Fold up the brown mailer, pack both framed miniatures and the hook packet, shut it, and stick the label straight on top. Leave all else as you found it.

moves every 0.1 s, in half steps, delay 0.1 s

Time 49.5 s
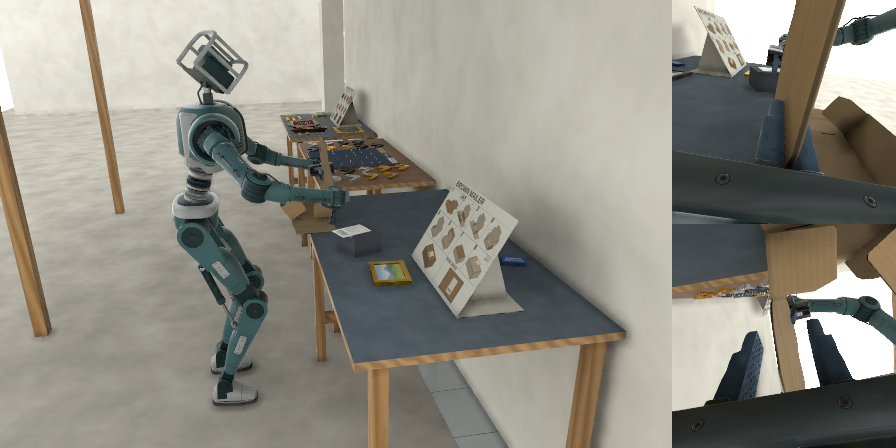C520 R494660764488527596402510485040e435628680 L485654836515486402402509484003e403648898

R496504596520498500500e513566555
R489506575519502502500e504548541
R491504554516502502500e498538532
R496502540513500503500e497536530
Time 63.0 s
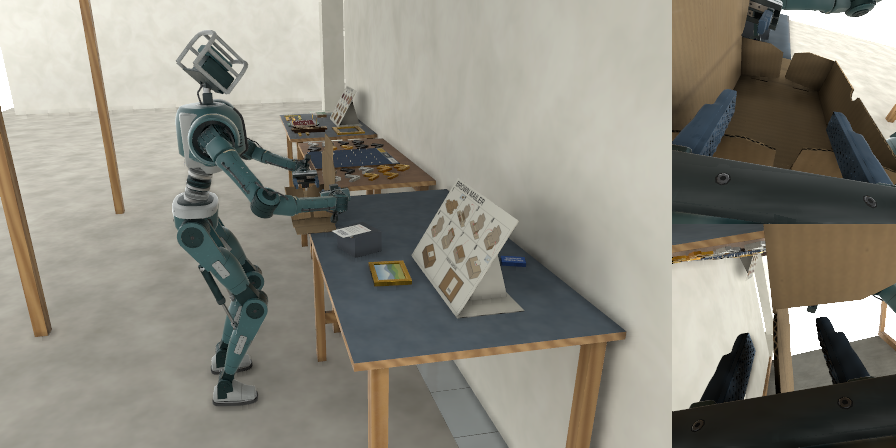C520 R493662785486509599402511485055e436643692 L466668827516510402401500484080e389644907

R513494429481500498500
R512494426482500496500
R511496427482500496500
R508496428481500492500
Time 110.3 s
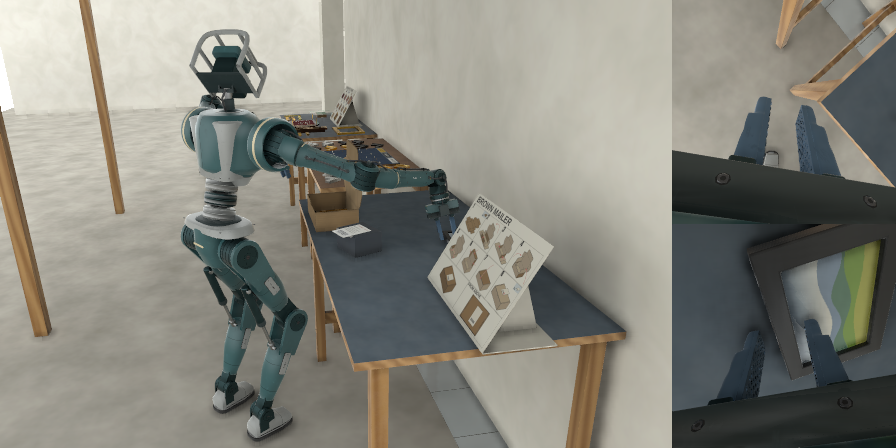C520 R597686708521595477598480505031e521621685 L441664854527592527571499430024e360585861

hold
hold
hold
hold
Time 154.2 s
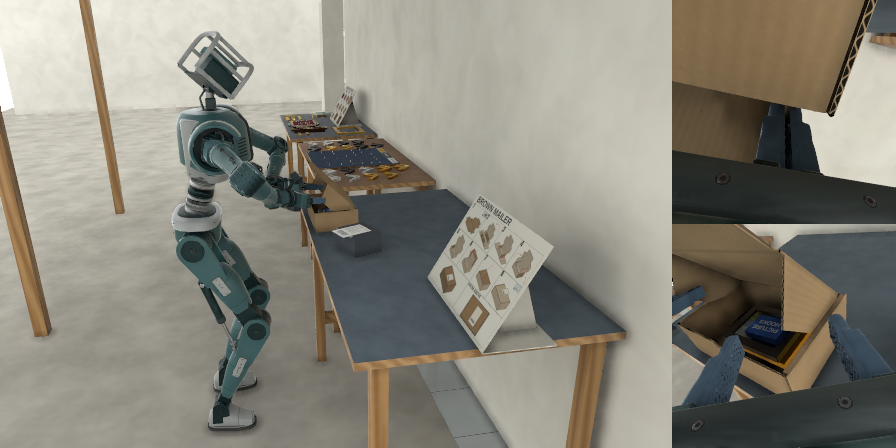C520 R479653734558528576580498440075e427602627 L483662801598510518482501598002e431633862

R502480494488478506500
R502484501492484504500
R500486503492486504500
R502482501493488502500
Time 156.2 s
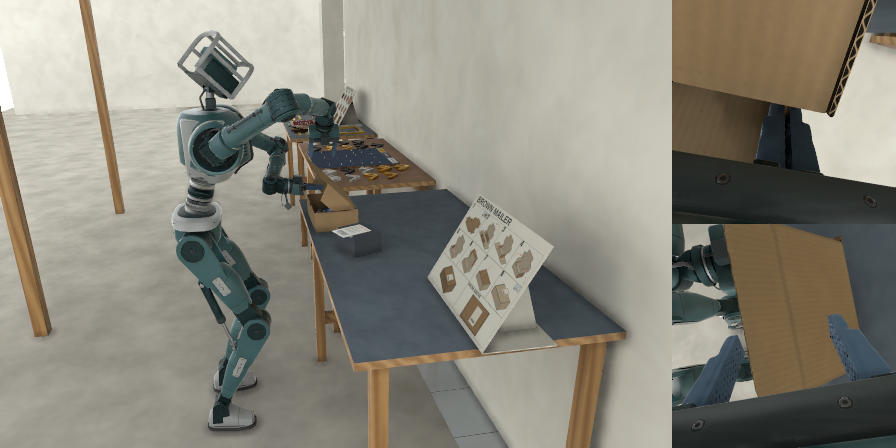C520 R484620768491589546598501518075e461558678 L483662801598510518482501598002e431633862

R491532589492500497500
R495540549
R497546513
R497546495
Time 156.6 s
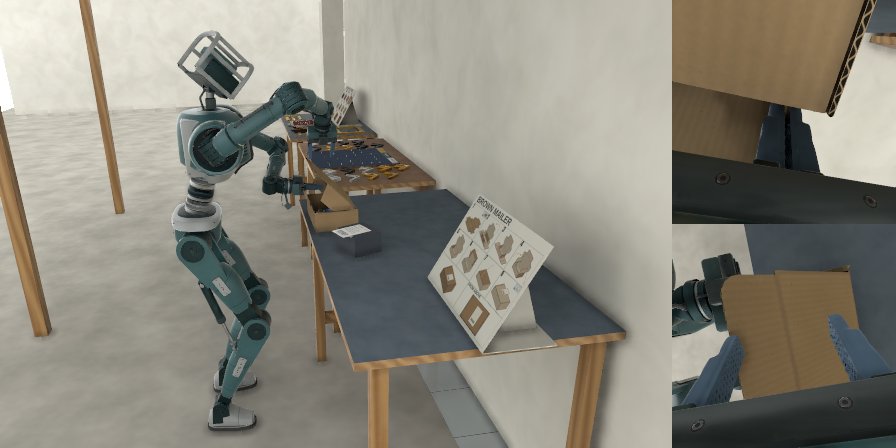C520 R483628783492591541598500518075e465559692 L483662801598510518481501598002e431633862

R491540495
R484542495
R482546494
R487548495
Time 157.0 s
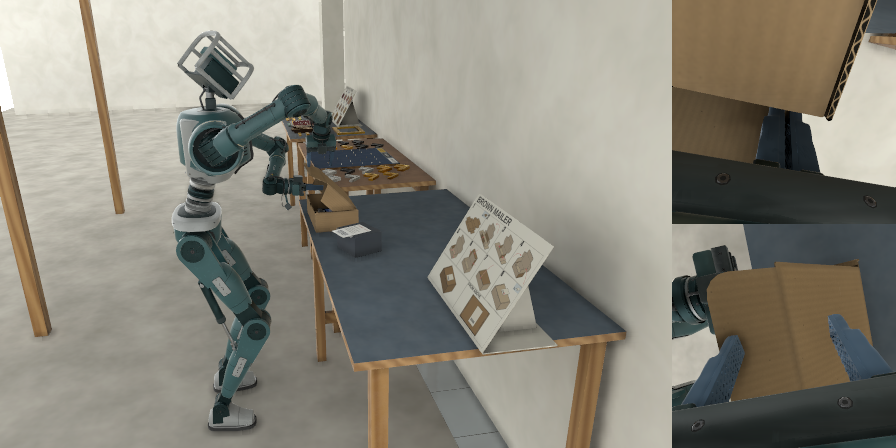C520 R481634782492590542598501518075e465560691 L483662801598510519481501598002e431633862

R492550497
R501552498
R510550500
R519544502
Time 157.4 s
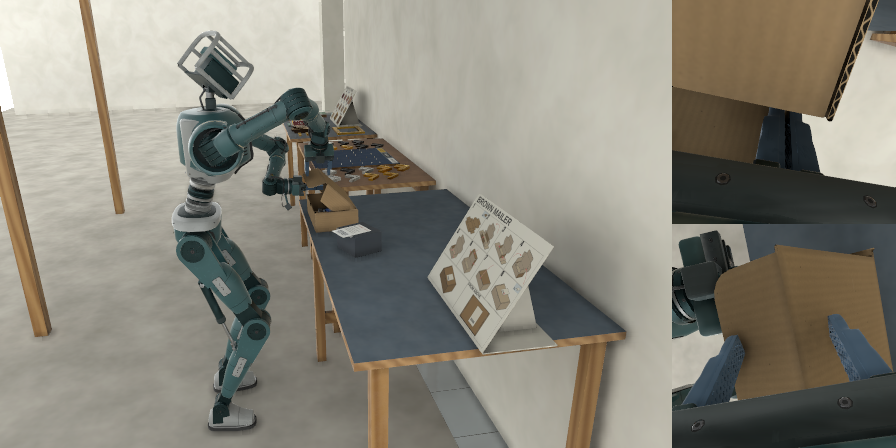C520 R480645782492590542598500518075e468564694 L483662801598509519481501598002e431633862

R523536503
R526532503
R519524502
R501510498
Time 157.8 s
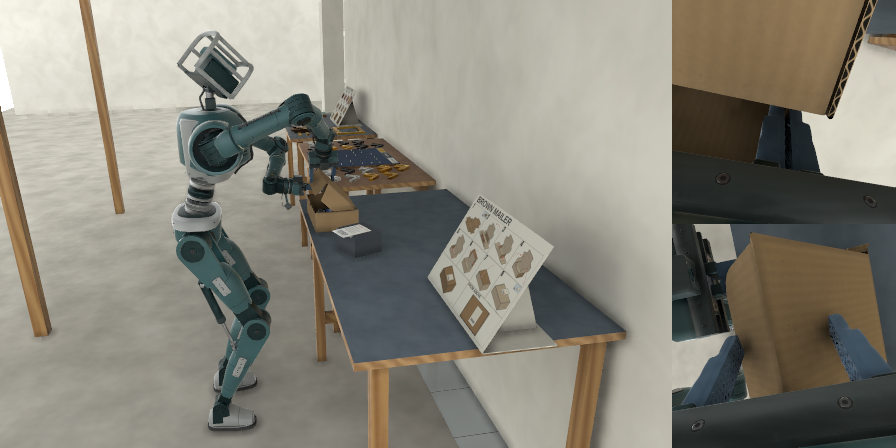C520 R485650783493590542598500518075e470568695 L484662801598510519481501598002e431633862

R488498496
hold
hold
hold
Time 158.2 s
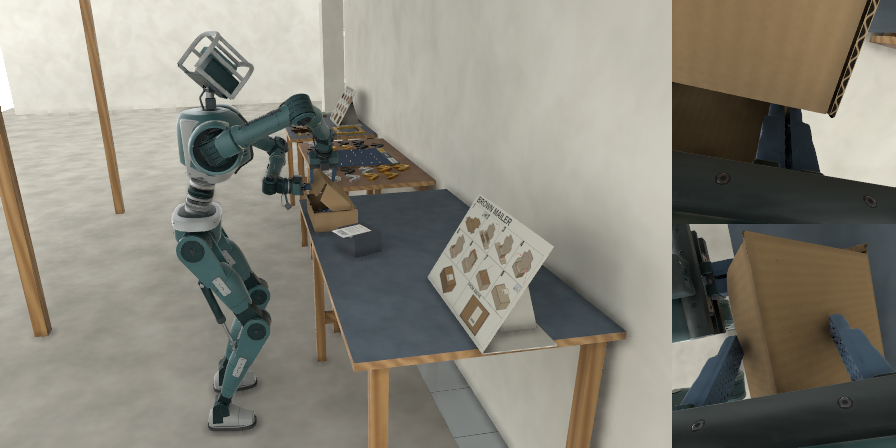C520 R484650783493590542598499518076e469567695 L483662801598509518482501598002e431633862

L502498501500500497524
R497502498500500500500
hold
hold
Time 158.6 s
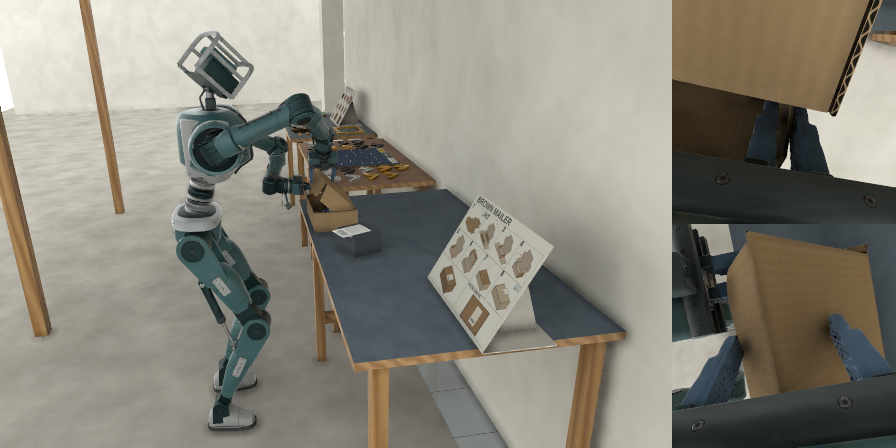C520 R483650783494590542598499518076e469567695 L483661801598508518481501598021e431633862

hold
L498502499
L496502499
L465498493e479526501
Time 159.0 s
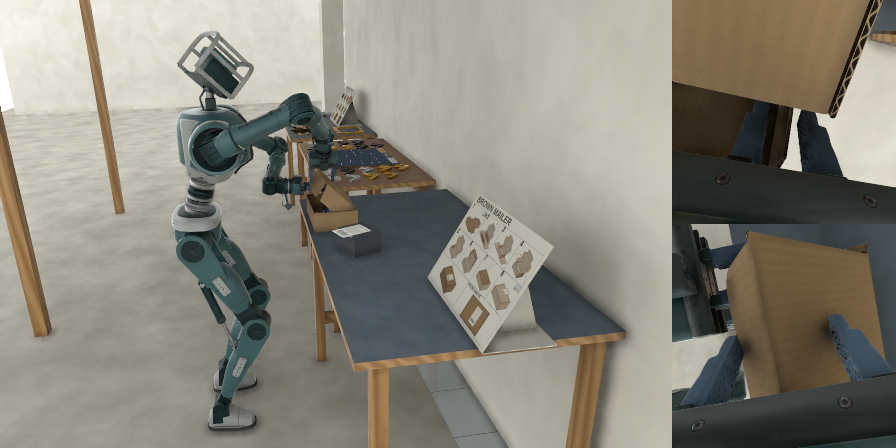C520 R483650783493590542598499518076e469567695 L483661801598508518481501598026e431633862

L426492488e454550504
L427494506501516508500e436512544
L456500534502536517500
L487504553504546521500
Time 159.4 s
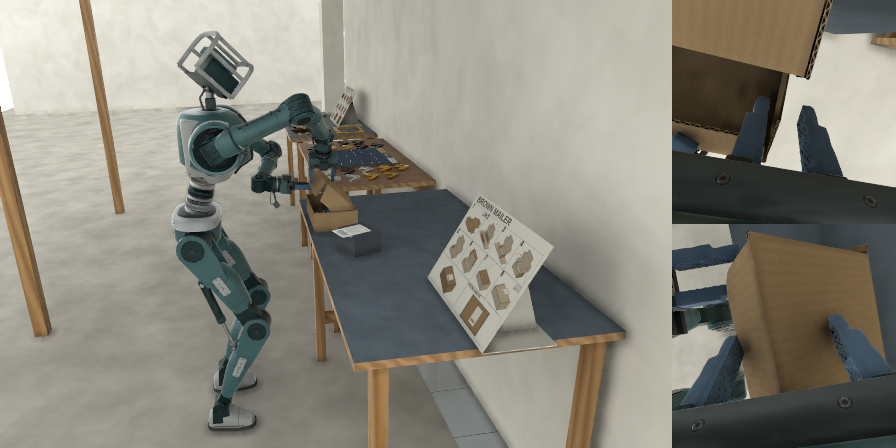C520 R483650783493590542598499518076e469567695 L471661803599514506494500600026e418633872

L503506555504548521500
L515508552504548521500
L528512545504550521500
L543512539507550521500
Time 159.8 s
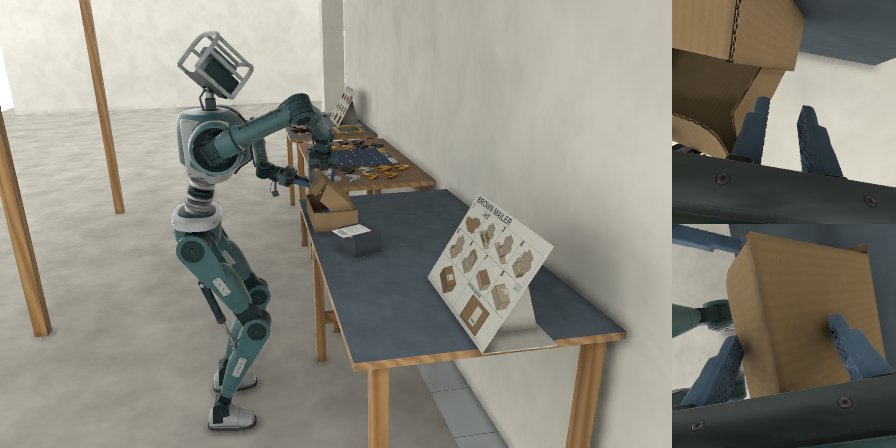C520 R483650783493590542598499518076e469567695 L473662812594527477524498597026e401615886

L564514532511554519500
L580512524512554517500
L570512517510544513500
L551510512509534512500
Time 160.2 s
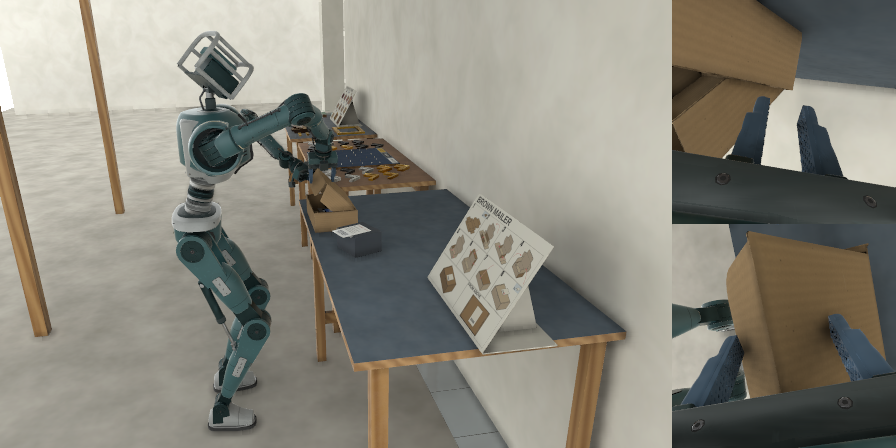C520 R483650783493590542598499518076e469567695 L487663818575540448558497581026e394606889

L539512512508528509500
L541508509507526508500e527538488
L553512513508532509500
L572514518511544511500
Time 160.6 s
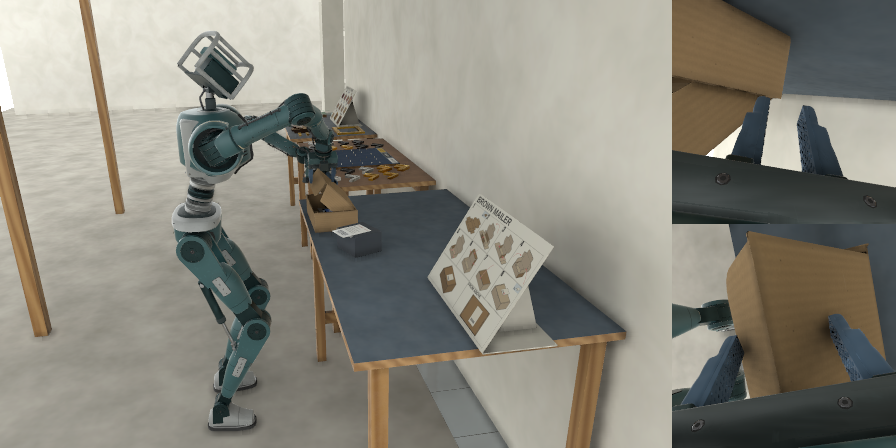C520 R483650783493590542598499518076e469567695 L496665820560547435574497567026e399612887

L581518507511550511500
L578526488513550513500
L566536465514544511500
L552542439512536507500
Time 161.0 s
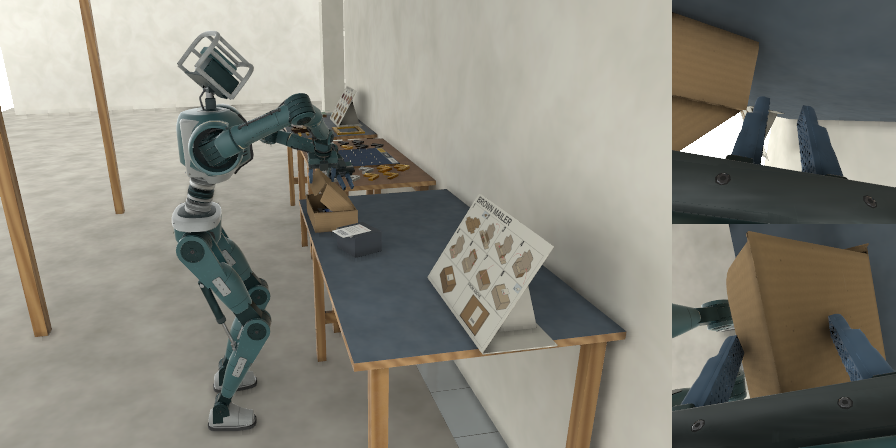C520 R483650783493590542598499518076e469567695 L514670818527558423594500533026e427621872

L537546420509528505500
L521540408506518502500
L511530417503510500500
L504516455
